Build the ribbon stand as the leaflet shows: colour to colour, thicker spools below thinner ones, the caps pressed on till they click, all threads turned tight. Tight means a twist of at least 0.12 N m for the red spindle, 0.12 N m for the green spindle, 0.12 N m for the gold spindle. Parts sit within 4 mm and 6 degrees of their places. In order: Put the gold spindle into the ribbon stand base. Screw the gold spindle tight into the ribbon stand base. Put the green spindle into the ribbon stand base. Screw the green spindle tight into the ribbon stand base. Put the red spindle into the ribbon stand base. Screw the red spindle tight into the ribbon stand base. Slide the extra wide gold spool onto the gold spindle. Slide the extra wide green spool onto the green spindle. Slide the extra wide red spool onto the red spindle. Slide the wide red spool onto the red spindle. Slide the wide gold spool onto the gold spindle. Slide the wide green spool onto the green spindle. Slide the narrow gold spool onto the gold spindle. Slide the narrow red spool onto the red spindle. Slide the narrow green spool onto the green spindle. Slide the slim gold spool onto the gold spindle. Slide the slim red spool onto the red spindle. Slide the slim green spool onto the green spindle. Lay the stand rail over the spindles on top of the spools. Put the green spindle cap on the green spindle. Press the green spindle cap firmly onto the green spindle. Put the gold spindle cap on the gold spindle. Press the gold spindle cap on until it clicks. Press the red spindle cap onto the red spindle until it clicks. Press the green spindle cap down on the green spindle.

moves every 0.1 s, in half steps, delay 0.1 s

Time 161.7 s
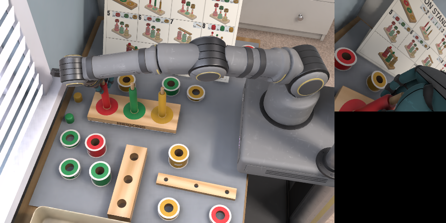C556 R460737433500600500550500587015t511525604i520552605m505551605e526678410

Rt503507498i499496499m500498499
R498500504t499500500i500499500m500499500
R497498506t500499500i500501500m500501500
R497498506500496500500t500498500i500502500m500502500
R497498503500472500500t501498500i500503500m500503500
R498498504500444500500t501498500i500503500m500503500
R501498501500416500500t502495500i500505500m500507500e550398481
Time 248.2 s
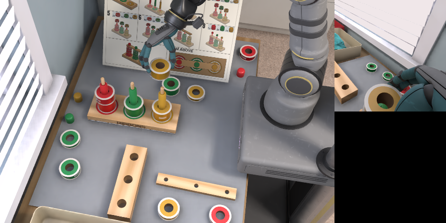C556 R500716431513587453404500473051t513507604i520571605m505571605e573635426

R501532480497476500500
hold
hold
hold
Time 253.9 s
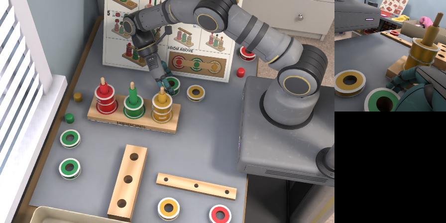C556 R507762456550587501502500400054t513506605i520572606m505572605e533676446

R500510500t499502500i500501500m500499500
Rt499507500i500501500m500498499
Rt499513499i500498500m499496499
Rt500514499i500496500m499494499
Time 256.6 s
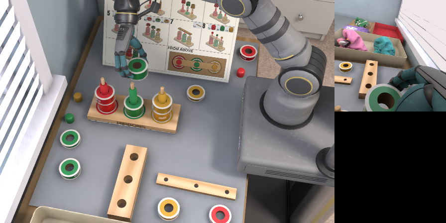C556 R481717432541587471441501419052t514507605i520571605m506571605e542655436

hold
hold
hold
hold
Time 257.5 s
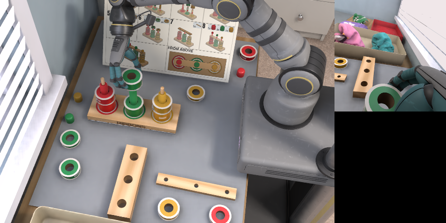C556 R480724431538588472441501419052t514507605i520571605m506571605e541656436

R501554501
R500558500
R500562500e480526502
R500566500e479528501
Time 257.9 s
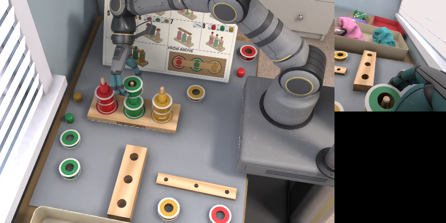C556 R480732431538588473441501419052t514507605i520571605m506571605e539658437

R501566501
R501556501
R501538501
R500520500
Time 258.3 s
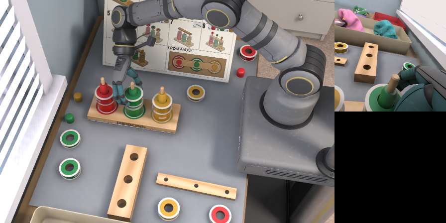C556 R480744431538588472441501419052t514507605i520571605m506571605e535664437

R500508500
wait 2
Rt499507500i500497500m500496500
R500500500t499500500i499500500m500499500
Rt500499500i500501500m500501500
Rt500499500i500502500m500502500
Rt500498500i500503500m500503500
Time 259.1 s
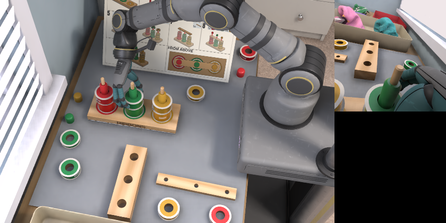C556 R480745431538588473441501419056t514505605i520573605m506573605e535664437

R501496501t500498500i500503500m500503500
R501482501t500491500i500508500m500508500
R500460503t499490500i500508500m500510500
R499434501i500507500
R500410500i500505500
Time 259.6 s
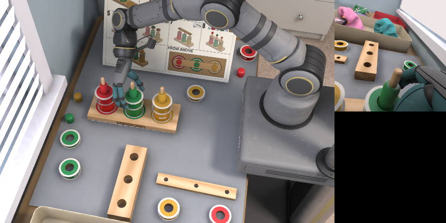C556 R480742431538588473441501419073t513496605i520581606m506582605e537662437

R500384497
R505374490500498500500
R518408451501492504500
R532458408503488506500
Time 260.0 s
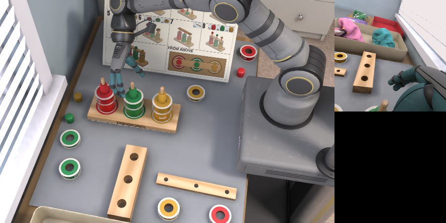C556 R480724430538589473441501419078t513494605i520585606m506584605e542653434

R542506374505484509500
R545532363505482509500
R547546365505480509500
R547552365505480509500
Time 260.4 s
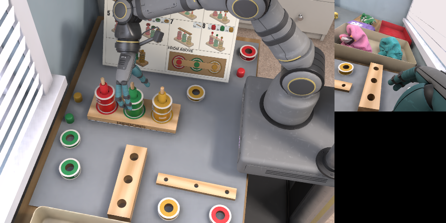C556 R487724410535591479448500414078t513494605i520585606m506584605e549646426

R547554367507480510500e513486452
R547558367505482512500
R545560369505482512500
R545562372504482510500
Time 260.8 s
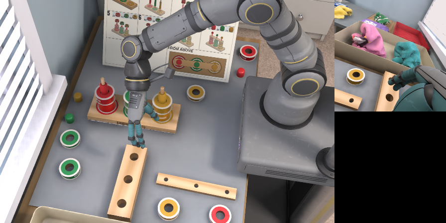C556 R494733388532594486458500409078t513494605i520585606m506584605e550644419

R545566372504482510500
R545568374504482510500
R542570383502482511500
R537570398502484511500
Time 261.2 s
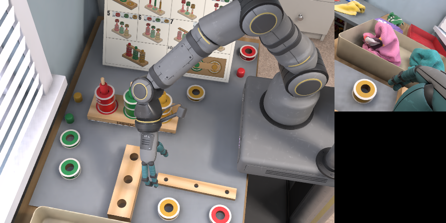C556 R502745367528596491468501405078t513494605i520585606m506584605e548647412

R527564423502488509500
R519554450501490507500
R510534475
hold
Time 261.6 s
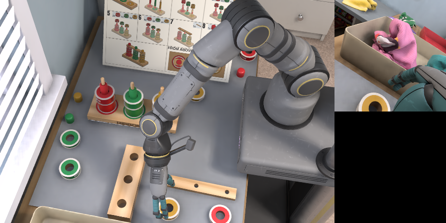C556 R506755355524597495475501403078t513494605i520585606m506584605e543652408

hold
hold
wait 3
R497498503
hold
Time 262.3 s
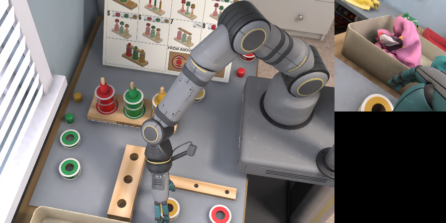C556 R506756354523597494476500403078t513494605i520585606m506584605e543652408

hold
R500498503
hold
hold
R501514501t500505500i500495500m500494500
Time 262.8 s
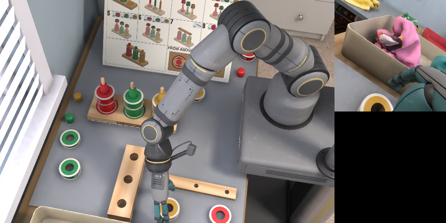C556 R506756354523597494476500403078t513494605i520585606m506584605e543652408

R501530501t500510500i500490500m500489500
R500540503t500511500i500489500m500488500
R499538501t500509499i500490499m500488500
R499528501t500509500i500490500m500489500
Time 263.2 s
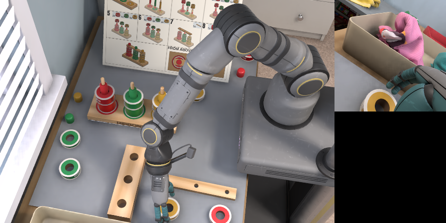C556 R506762354524597494476500403055t513505605i520573606m506572605e540655408

R500516500t500502500i500494500m499500500
R501510501t500505500i500501500m499499499
Rt500511500i499500500m500497499
Rt500515499i499497500m500494499
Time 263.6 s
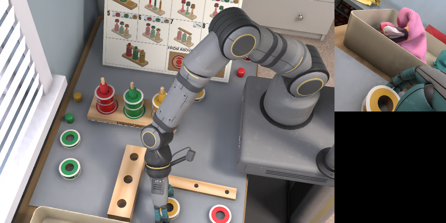C556 R506764354523597494476500403053t513506605i520571605m505571605e538657408

hold
Rt500515499i500494500m500492499
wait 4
R500498503
R500482503e512488495
R500464508500504500500e524474497
R499438528500512500500
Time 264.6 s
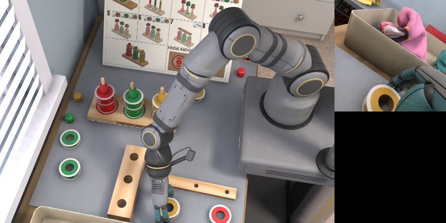C556 R506763354523597494476500403052t512507605i520571606m505571605e540655408

R498422554500520500500
R495408583500530500500
R494402606499534499500
R494400620499538499500
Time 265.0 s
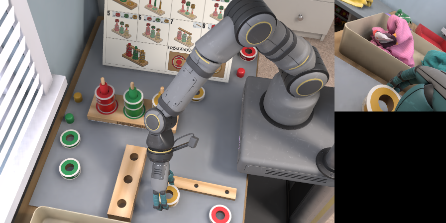C556 R505750363522597492464500407052t512507605i520571606m505571605e551644413

R493402626499540499500
R493406629501540499500
R493408631501538499500
R493412634501536499500
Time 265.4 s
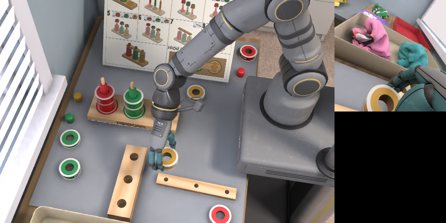C556 R504734383520597486444500417052t512507605i520571606m505571605e567636419

R493416637501532499500
R491422641
R491432644
R490454643499504499500
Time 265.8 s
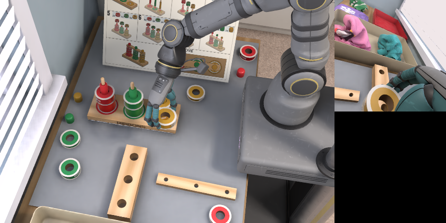C556 R503720406517597484431500427052t512507605i520571606m505571605e575634422

R490482631
R493514596
R498534559501500499500
R499532525
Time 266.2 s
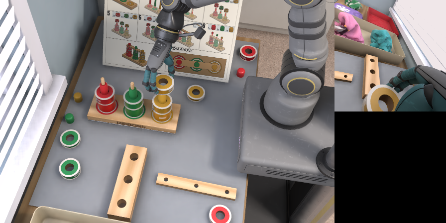C556 R501718425517597482431499428052t512507605i520571606m505571605e570635425

R500518511
hold
hold
Rt502514499
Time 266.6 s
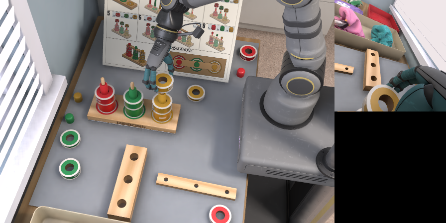C556 R501721427518597483430500428052t512507605i520571606m505571605e569636426

hold
hold
hold
R497500500
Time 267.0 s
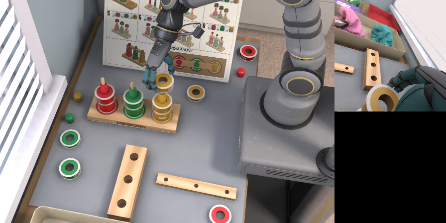C556 R501721427518597483430500428052t513507605i520571606m505571605e569636426

hold
hold
R500500500
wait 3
R499512501501500501500t500514499
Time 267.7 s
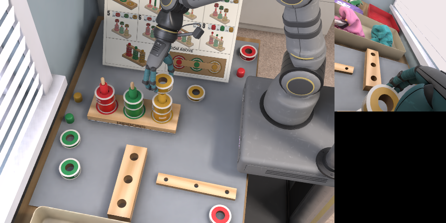C556 R501721427518597483430500428052t513507605i520571606m505571605e569636426

R499524501
R499538501501500501500
R499546501
R500550500
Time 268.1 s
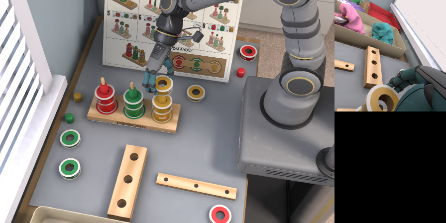C556 R501725427517597484431500428052t513507605i520571606m505571605e567636426

R500552500
R500554500
R499552501
R499544501
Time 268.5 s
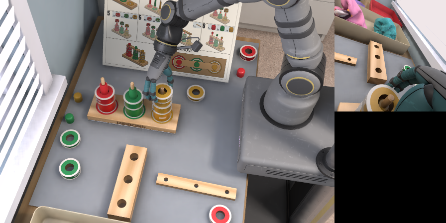C556 R501735427517597484431500428052t513507605i520571606m505571605e561639429

R499532501
R501518501
R501508501
hold
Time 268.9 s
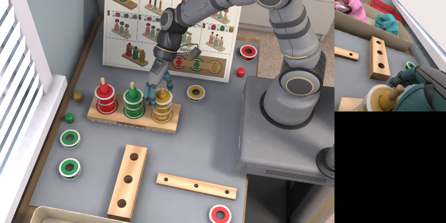C556 R501739427517597484431500428052t513507605i520571606m505571605e559640430

Rt499514499i499494500
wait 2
Rt500507500i499497500m500496500
R499500501t501500500i501500500m500499500
Rt500499500i500501500m500501500
R499502501t500498500i500502500m500502500
R500500500t500498500i500502500m500502500
R500496500t500497500i500503500m500503500
R500480500t500492500i500508500m500508500
R500462500t500490500i500509500m500511500
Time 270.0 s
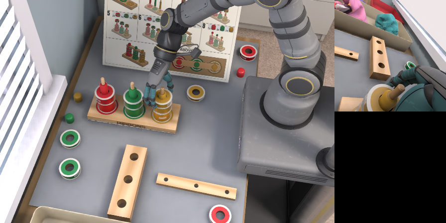C556 R501739427517597484431500428059t513503605i520574606m505574605e559640429

R499434501i500508500
R501408501i500505500
R505382506499502499500
R518372511497504497500
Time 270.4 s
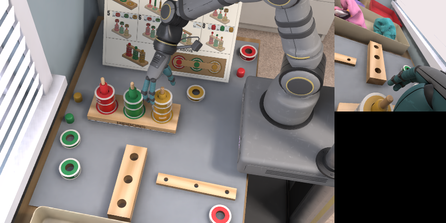C556 R501728427517597484430500428078t513494605i520584606m505584605e567636427

R551398529496508496500
R589444546496512496500
R617496556495514494500
R627534555493514495500
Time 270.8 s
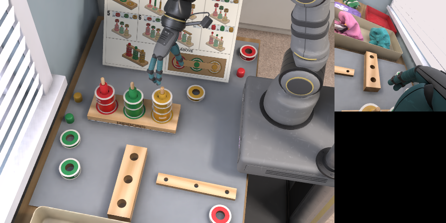C556 R507713431517597482428500431078t513494605i520585606m505585605e577634424

R628560551492512494500
R627572549493512493500
R624578549493512493500
R621580549495512494500
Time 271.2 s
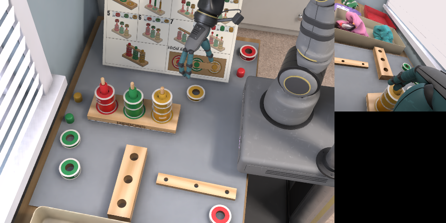C556 R531722441518595476422500438078t513494605i520585606m505585605e585633424

R614578547495512494500
R604572545496512496500
R593566545496510496500
R584562547496508496500
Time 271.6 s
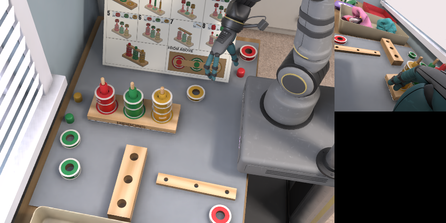C556 R547732447518594472418499443078t513494605i520585606m505585605e582634429

R579560550496508496500
R576556555496508496500
R572556564496510496500e450546587
R569554575496510496500
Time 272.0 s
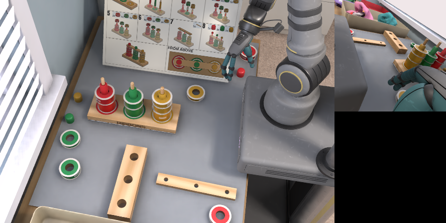C556 R561742456518593468415499447078t513494605i520585606m505585605e574638440

R560552583496510496500
R550546587496510496500
R537538591496510496500
R526530596497508497500
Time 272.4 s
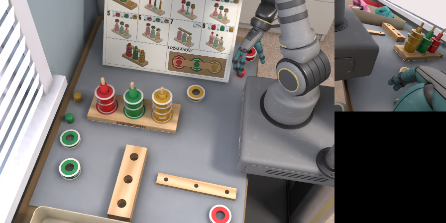C556 R572752470518591464412499453078t513494605i520585606m505585605e567650459

R514524601497508497500
R504518602497508497500
R496512590497508497500
R491508573499508499500
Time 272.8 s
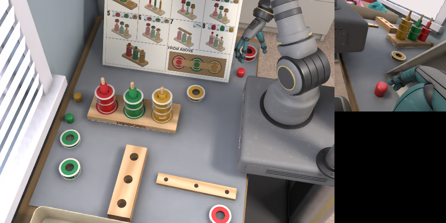C556 R575755485518590461410500457078t513494605i520585606m505585605e568658467

R492504545
R495502524
R497500508
hold
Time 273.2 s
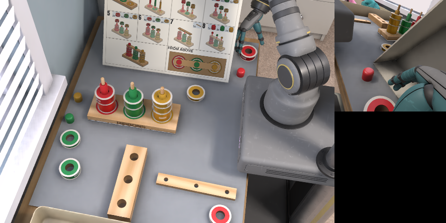C556 R574757494517590460408500460078t513494605i520585606m505585605e569664472

hold
R499514499t500503500m500497500e490512504
R497528497t500508500i500494500m500491500e490522509
R497538497t500511500i500490500m500488500e492526512
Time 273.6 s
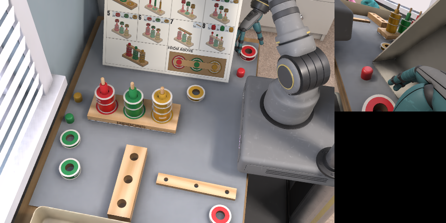C556 R574758494517590460408500460073t513497605i520583606m505582605e568665472

R497536500t500511499i500491499m500488500
R499528499t499510499i500492499m500488500
R499518499t499511499i500490499m500493500
R499510499t499503500i500501500m500499500
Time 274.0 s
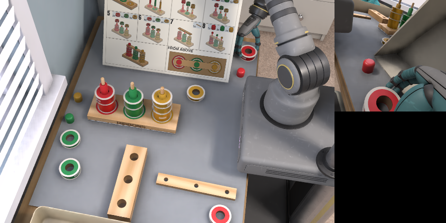C556 R574763494517590460408500460054t514506604i520573605m506571605e567668474

Rt499508500i500500501m500497499
Rt499514499i499497500m500495499
Rt499516499i499494500m500493499
Rm500492499
Rt499515499i500494500
hold
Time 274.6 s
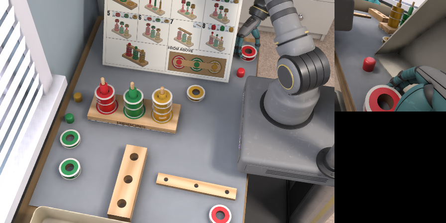C556 R574764494517590460408500460052t514508604i520572606m506572605e567669474

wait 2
R499500499
R499490499
R500476494499498499500
R510458469497496497500
R522440439494494497500
R526426413493492498500
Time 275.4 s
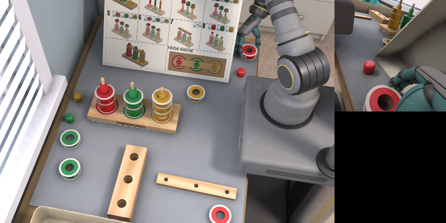C556 R575760492519590460409501459052t513508604i520572606m506572605e567663471

R520412403493492498500
R495404406
R471398415500498500500
R444402427
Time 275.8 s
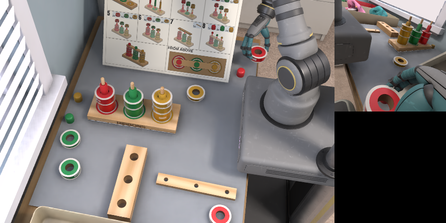C556 R577745477521589459410500456052t513508604i520572606m506572605e569648457

R428410436504500502500
R416426444
R409440451
R403454456499502501500
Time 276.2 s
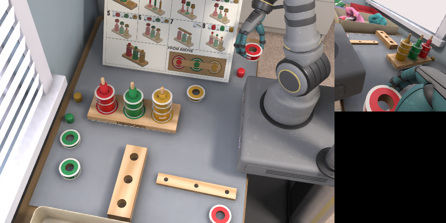C556 R566731467521590461410501456052t513508604i520572606m506572605e575637440

R397464459
R390468460496502501500t502515499i499495500m499491499
R381470460496504501500
R373470462494504500500
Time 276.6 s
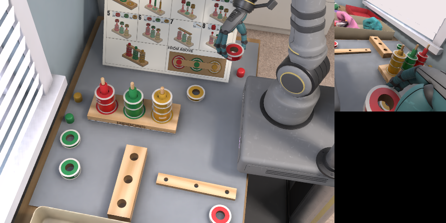C556 R549725459520589460410501456052t513508604i520572606m505572605e576635433

R367470462496504498500
R364470462496504498500
R363470463496504498500
R363470463496504501500
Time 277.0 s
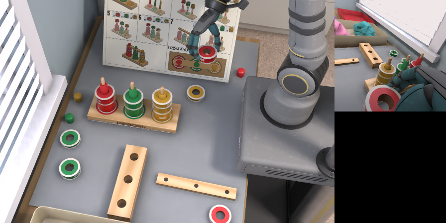C556 R530721454521588458409501458052t514508604i520572606m505572605e574635432

R361470465496504501500
R361470465494504500500t499514499
R361470465494506500500e438524497
R361470465494506500500
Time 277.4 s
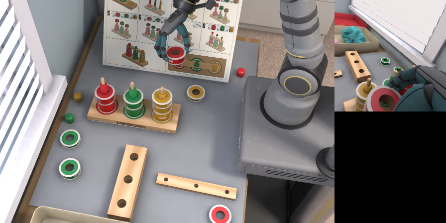C556 R505715447521587455409501459051t514509605i520572606m505572605e564638432

R361472465494506500500
R363472466494506500500
R363478466494508500500
R367498468499510501500
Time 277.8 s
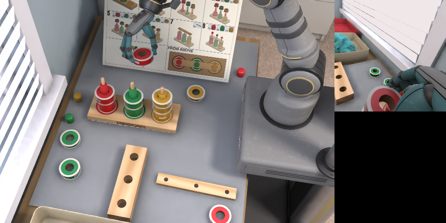C556 R482710440521585452407501462051t514508605i520572606m505572605e552644432

R375526471504514504500
R400556477514516506500
R430576483518514508500
R461562490517510506500
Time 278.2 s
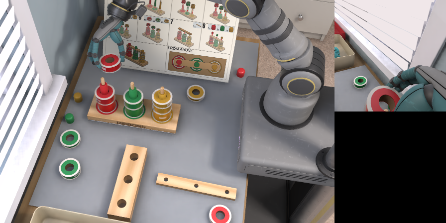C556 R463715435516587453405501469051t514508605i520572606m505572605e543652431

R482538498
hold
hold
R500500503501502501500
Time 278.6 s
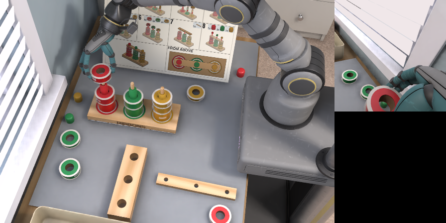C556 R459721435513590458404500472051t514508605i520572606m505572605e542653430

Rt499514499m501491499
hold
hold
R503510497508500503500
